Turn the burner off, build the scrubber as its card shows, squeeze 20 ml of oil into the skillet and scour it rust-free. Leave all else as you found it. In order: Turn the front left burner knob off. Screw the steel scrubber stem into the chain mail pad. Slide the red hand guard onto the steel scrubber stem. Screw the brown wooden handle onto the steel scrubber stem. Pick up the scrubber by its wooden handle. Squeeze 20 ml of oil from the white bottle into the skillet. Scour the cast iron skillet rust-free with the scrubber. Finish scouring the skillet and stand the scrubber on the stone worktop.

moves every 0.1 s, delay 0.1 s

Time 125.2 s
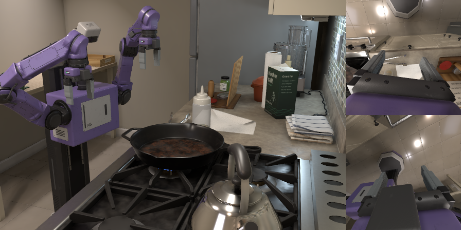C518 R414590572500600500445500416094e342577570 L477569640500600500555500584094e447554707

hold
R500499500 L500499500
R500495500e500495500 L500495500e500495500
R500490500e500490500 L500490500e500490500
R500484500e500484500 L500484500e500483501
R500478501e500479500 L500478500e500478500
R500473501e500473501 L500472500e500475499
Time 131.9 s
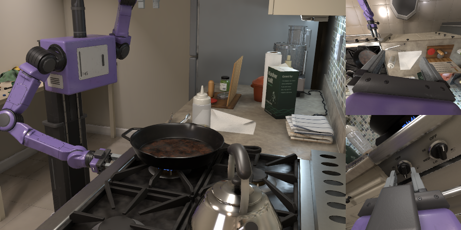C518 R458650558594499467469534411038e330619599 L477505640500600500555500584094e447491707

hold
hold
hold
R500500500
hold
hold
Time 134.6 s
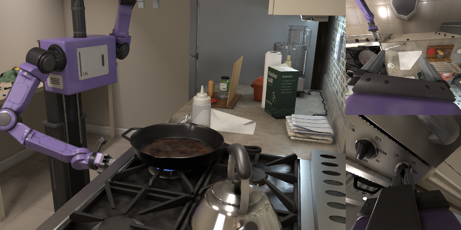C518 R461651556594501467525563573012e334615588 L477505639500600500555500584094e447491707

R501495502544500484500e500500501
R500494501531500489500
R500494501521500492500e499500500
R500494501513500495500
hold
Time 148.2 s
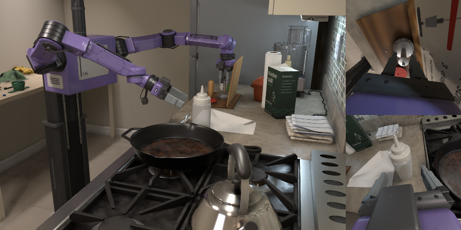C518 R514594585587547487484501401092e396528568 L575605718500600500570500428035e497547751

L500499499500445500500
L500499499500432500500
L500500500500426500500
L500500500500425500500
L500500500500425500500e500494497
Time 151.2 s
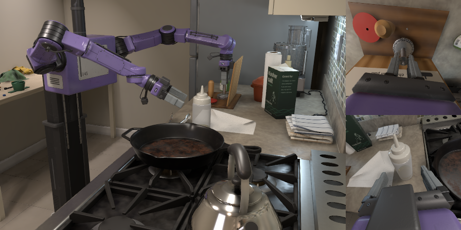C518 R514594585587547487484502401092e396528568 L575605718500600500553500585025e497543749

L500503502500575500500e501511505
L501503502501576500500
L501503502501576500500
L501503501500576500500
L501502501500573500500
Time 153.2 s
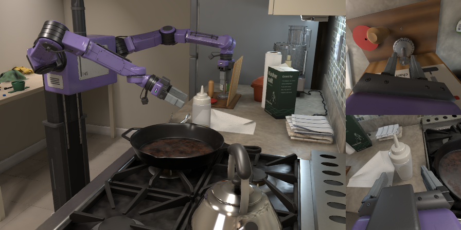C518 R514594585587547487484501401092e396528568 L575605718500600500556500583035e497542749

L500500500500424500500
L500500500500424500500
L500500500500424500500
L500499500500425500500e499493495
L500499501500427500500
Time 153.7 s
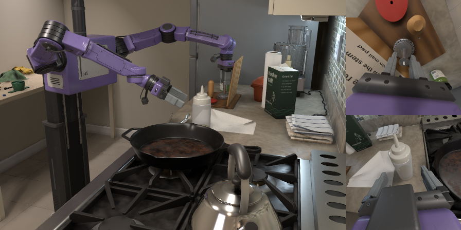C518 R514594585587547487484501401092e396528568 L575605718500600500454500589035e497539747

L500499500500441500500
L500500501500457500500
L500500500500476500500
hold
hold
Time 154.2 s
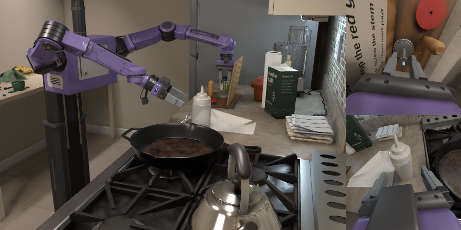C518 R514594585587547487484501401092e396528568 L575605718500600500405500531035e497537745

hold
hold
L500500500500510500465
L499501500500522500500
L499502500500541500500
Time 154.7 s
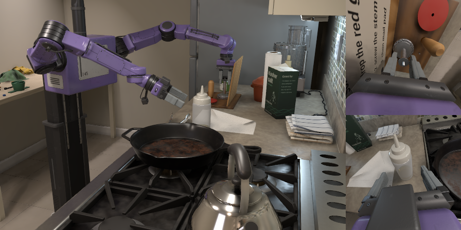C518 R514594585587547487484501401092e396528568 L575605718500600500405500530027e497537744

L499503500500557500500
L500503500500568500500e501511508
L500503500500573500500
L500503500500575501500
L500503500500575501500
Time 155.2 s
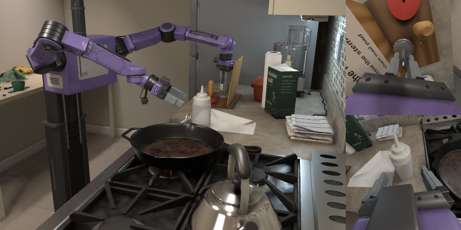C518 R514593585587547487484501401092e396528568 L575605718501600500451500587025e497539747

L500503500500575501500e501511504
L500503499500575500500
L500503499500575500500
L500503499500575500500
L500503500501575500500e502510503
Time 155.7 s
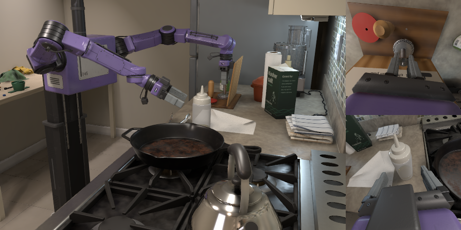C518 R514594585587547487484501401092e396528568 L575605718500600500552500585025e497543749

L500503500501575500500
L500503500501576500500
L500503500500576501500
L500503500500575501500
L499503500500572500500e501510504
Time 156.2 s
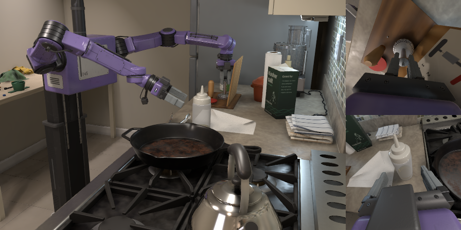C518 R514594585587547487484501401092e396528568 L575605718500600500600500495025e497546750

L499501501500559500500
L499500501500542500510
L500500502500517500500
L500499501500494500500
L500499500500467500500
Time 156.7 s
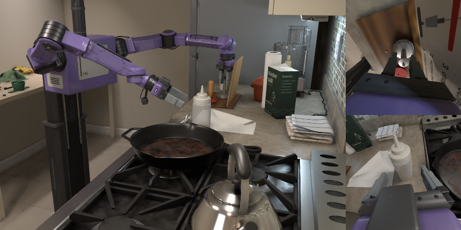C518 R514594585587547487484501401092e396528568 L575606718500600500569500428035e498548751

L500499499500445500500
L500499499500432500500
L500500500500426500500e500495498
L500500500500425500500
L500500500500424500500
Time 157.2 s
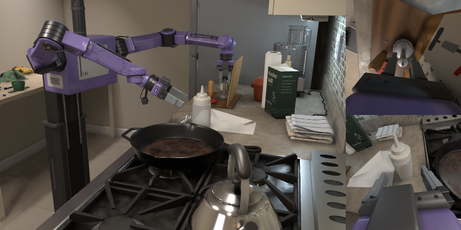C518 R514594585587547487484501401092e396528568 L575605718500600500599500490035e497546750

L500499500500425500500
L499499500500425500500e500493498
L499499500500424500500
L499500500500424500500
L500500500500424500500
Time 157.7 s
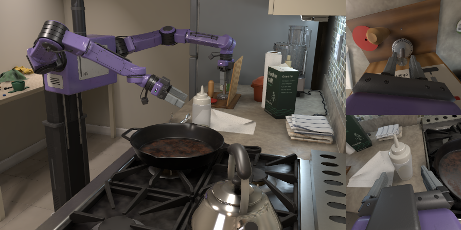C518 R514594585587547487484501401092e396528568 L575605718500600500557500582035e497543749

L500500500500425500500e500493495
L500500500500425500500
L500500500500425500500
L500500500500424500500
L500499500500427500500e499491494
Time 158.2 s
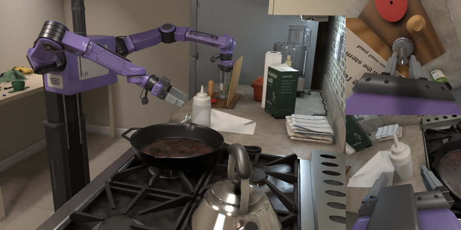C518 R514594585587547487484501401092e396528568 L575606718500600500455500589035e497539747

L500499500500440500500
L500499500500459500465
L500501500500486500500
L500502500500510500500
L500502500500537500500
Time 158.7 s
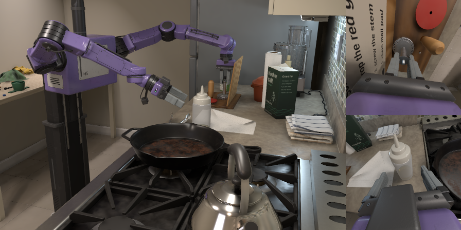C518 R514594585587547487484501401092e396528568 L575605718500600500406500533025e497537745

L500503500500556500500e501510507
L499503501500569500500
L499503501500574500500
L499503502500576500500
L500503502501576501500e501511504
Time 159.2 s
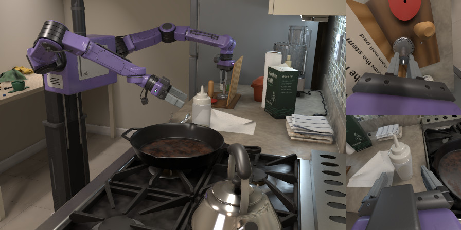C518 R514594585587547487484502401092e396528568 L575605718501600500451501587025e497539747

L500503502501576500500
L500503502501576500500
L501503501500576500500
L501503502500576500500e501510504
L501503501500576500500
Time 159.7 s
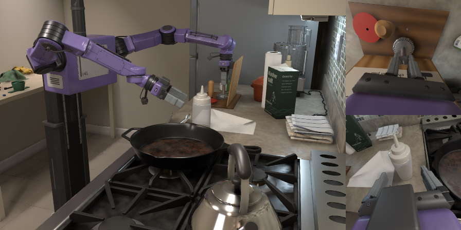C518 R514594585587547487484501401092e396528568 L575605718500600500552500585025e497542749

L501503501500576500500
L501503501500576500500
L501503501500576500500e501510503
L501503501500576500500
L501503501500573500500
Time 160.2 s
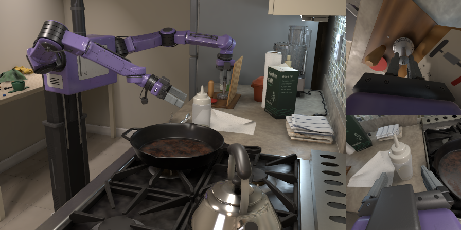C518 R514593585587547487484501401092e396528568 L575605718500600500600500496025e497546750

L501502500500560500500
L501501500500542500510
L501500499500517500500
L501500500500494500500
L500499500500467500500e499500501
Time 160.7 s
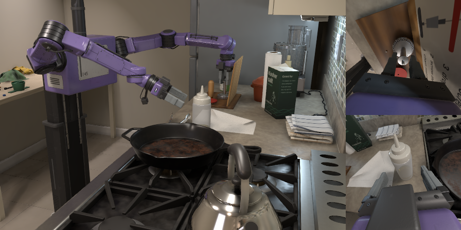C518 R514594585587547487484501401092e396528568 L575606718500600500570500429035e498548750

L499499500500446500500
L499499500500432500500
L500500500500427500500
L500500500500425500500
L500500500500425500500e499493498
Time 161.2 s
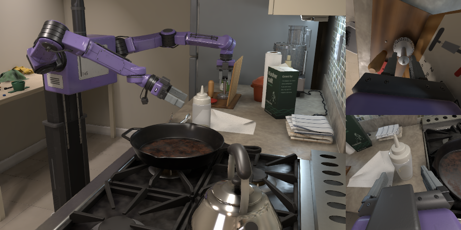C518 R514594585587547487484501401092e396528568 L575606718500600500600500490035e497546750

L499499500500425500500
L499499500500424500500
L500499500500424500500e500493496
L500500500500424500500
L500500500500425500500
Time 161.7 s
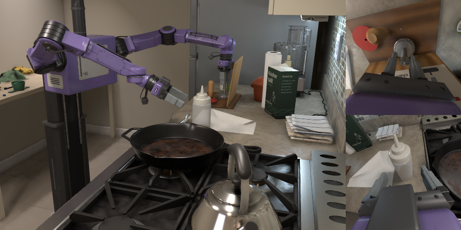C518 R514594585587547487484501401092e396528568 L575605718500600500556500583035e497543749

L500500500500425500500e501493495
L500500500500425500500
L500500500500424500500
L500500500500424500500
L499499500500427500500e499492495
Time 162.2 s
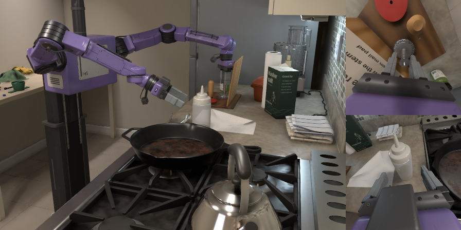C518 R514594585587547487484501401092e396528568 L575606718500600500455500589035e497539747

L499499500500441500500
L499499500500457500500
L500500500500476500500
hold
L500500500
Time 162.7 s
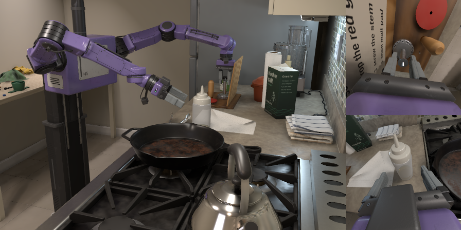C518 R514594585587547487484501401092e396528568 L575606718500600500405500531035e497537745

hold
hold
L500501500500510500465
L500501500500522500500
L500502500500541500500
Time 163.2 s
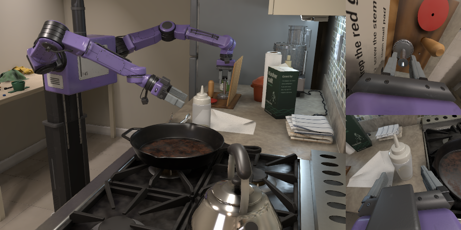C518 R514594585587547487484501401092e396528568 L575606718500600500405500530027e497537745

L500503500500557500500
L500503500500568500500e501511508
L501503500500573500500
L501503500499575500500
L501503500499575501500
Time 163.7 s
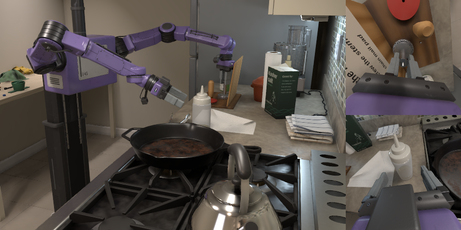C518 R514593585587547487484501401092e396528568 L575606718500600501451500587025e497539747

L500503500500575501500
L500503499500575500500e501510506
L500503498500575500500
L500503499500575500500
L500503499500576501500
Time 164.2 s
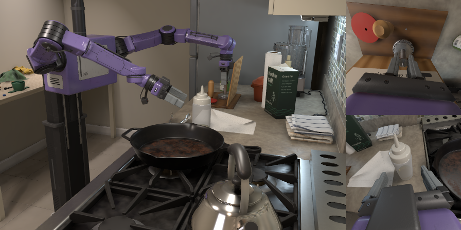C518 R514593585587547487484501401092e396528568 L575606718501600500552499585025e497543749

L500503499500576501500e501512503
L500503500500576501500
L499503500500575500500
L499503501500575500500
L499503501500572500500
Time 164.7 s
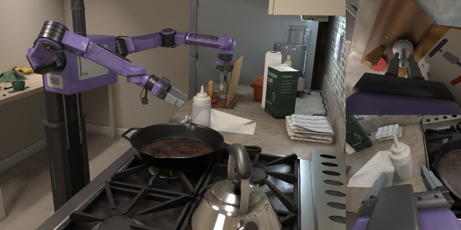C518 R514594585587547487484501401092e396528568 L575606718500600500600500495025e498546750

L500502501500559500500
L500500501501541500510
L500500501501517500500
L500499501500494500500
L500499500500467500500e500499499
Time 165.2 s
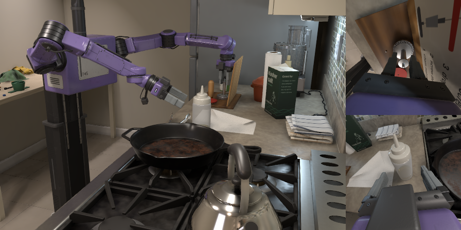C518 R514594585587547487484501401092e396528568 L575606718500600500570500428035e498548751

L500499500500445500500
L500499499500431500500
L500500500500426500500e499495499
L500500500500424500500
L500500500500424500500
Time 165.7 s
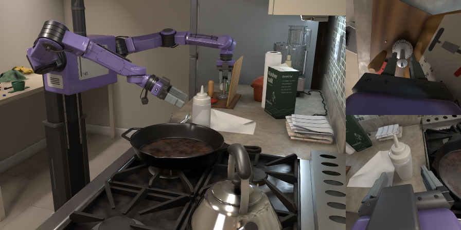C518 R514594585587547487484501401092e396528568 L575606718500600500600500490035e497546750

L500499500500423500500
L499499500500423500500e500492497
L500499500500423500500
L500500500500424500500
L500500500500424500500e499492496
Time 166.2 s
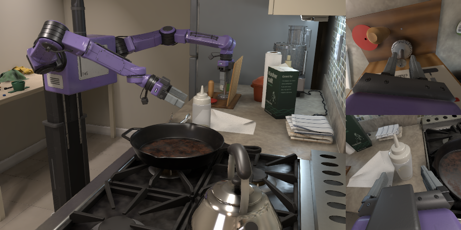C518 R514594585587547487484501401092e396528568 L575606718500600500555500584035e497543749

L500500500500424500500
L500500500500424500500
L500500500500426500500e499493496
L500500500500440500500
L500500500500457500466
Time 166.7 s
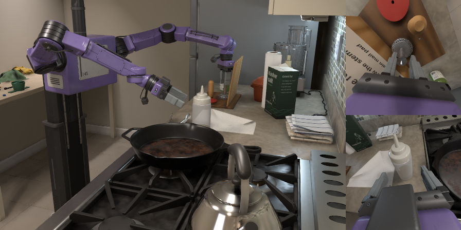C518 R514594585587547487484501401092e396528568 L575606718500600500452500588035e497539747

L500500500500476500500
hold
hold
hold
hold
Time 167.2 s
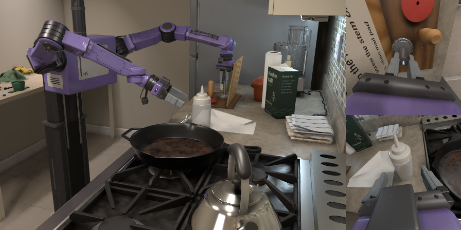C518 R514594585587547487484501401092e396528568 L575606718500600500422500563025e497538746

L499500500500502500500
L499502500500510500500
L499505500500520500500
L500508501500536500500
L500510501500548500500
L501510501500557500500
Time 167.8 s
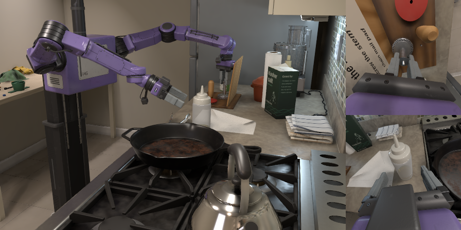C518 R514593585587547487484501401092e396528568 L575606718500600500435500576025e497539746

L500509502500560501500
L500508503500557501500
L500508503500553501500
L500509503500549501500
L500509503500547501500
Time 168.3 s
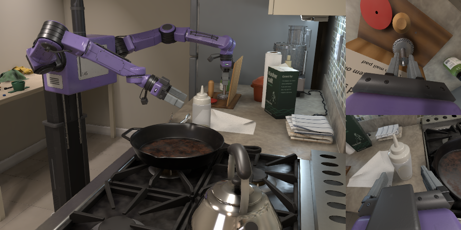C518 R514594584587547487484502401092e396528568 L575606717501600500509500600025e497541747

L500509503500546501500
L500509504501546501500
L500509504501547501500
L500509504501547501500
L500510504501547501500
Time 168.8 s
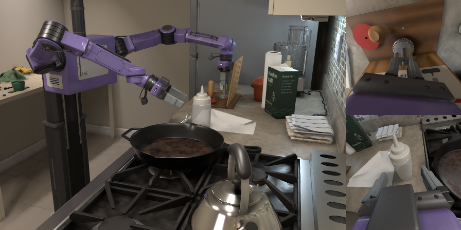C518 R514594584587547487484502401092e396528568 L575606717501600500568500574025e497542748

L500510505501546500500
L500509505501546501500
L501509505501545501500
L501509503500537501500
L502510502500528501500
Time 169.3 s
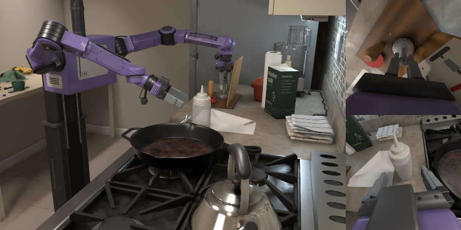C518 R513593585587547487484502401092e396528568 L574606718501600500598499518025e497544749

L502502500500497500500
hold
hold
hold
hold
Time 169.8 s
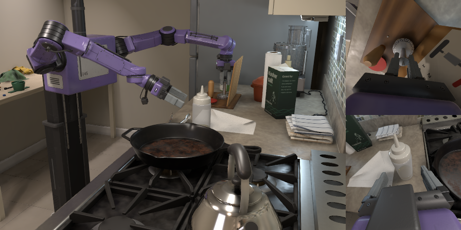C518 R514594585587547487484501401092e396528568 L575606718500600500600500509025e497543749

L500501500500499500513
L500499500
L500487499
L498473497500499500512
L490463489500496500500
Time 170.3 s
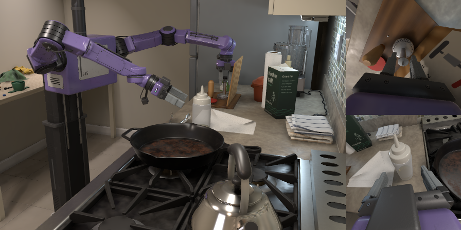C518 R514594585587547487484501401092e396528568 L575606718500600500600500510038e497543749

L481461479500492500515
L470471468500488501500e492483508
L463483459500485501515e492486509
L459496454500484501500e494489506
L459506454500483500515e496490503
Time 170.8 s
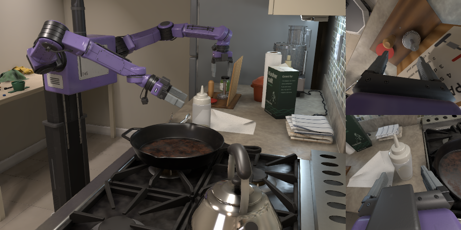C518 R514594585587547487484501401092e396528568 L567593709500600500598500521080e494536751

L465523461500483501500e499497500
L473540471500484501500
L484552483500489501500
L493555492
L498548498
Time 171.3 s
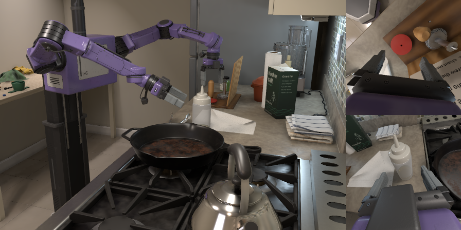C518 R514593585587547487484501401092e396528568 L554603694500600500590500543094e494535751

L499538500
L499524500
hold
hold
hold
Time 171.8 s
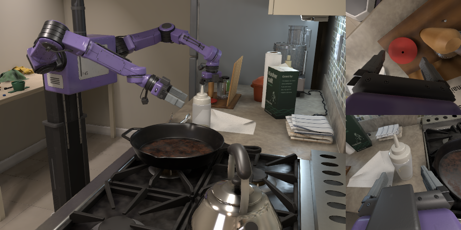C518 R514594585587547487484501401092e396528568 L553617693500600500590500544094e496539750

hold
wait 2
L498508502
L496515504e499507506
L495520505e499509507
L495518504
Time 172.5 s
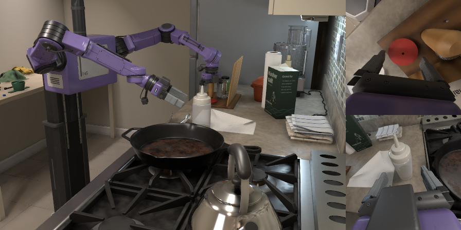C518 R514594585587547487484501401092e396528568 L553620694500600500590500544094e496540750

L497512503
hold
hold
hold
L500500500499500500460
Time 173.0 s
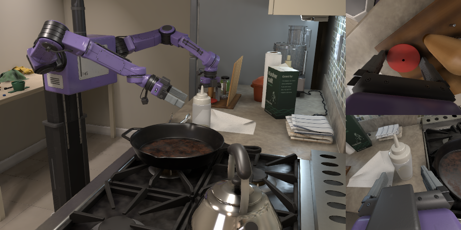C518 R514594585587547487484501401092e396528568 L552624695500600500590500544094e496542752

L500500500499500500460
L500500500500500500460
L500500501500500500490
L500500501500500500490
L500500500500500500490
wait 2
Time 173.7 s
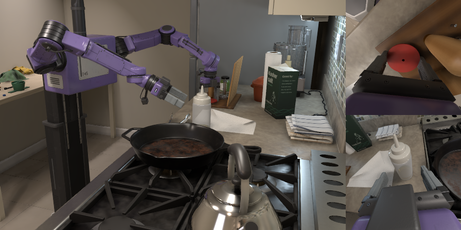C518 R514594585587547487484501401092e396528568 L552624695500600500590501544080e496542752

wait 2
L501487500500500499500
L501474501
L501457501500499499500
L499448501501498500500
L500442501501495500500e493482503
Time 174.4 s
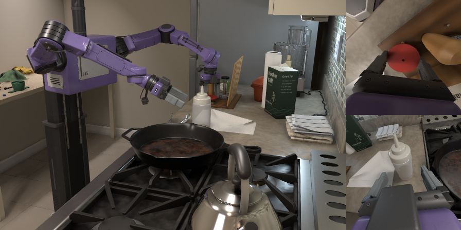C518 R514594585587547487484501401092e396528568 L552618695501600500590500544080e495540753

L503441503501491500500e493483502
L513449513500488500500
L524461524500487500500
L534479534500486500500
L540494539500486500500
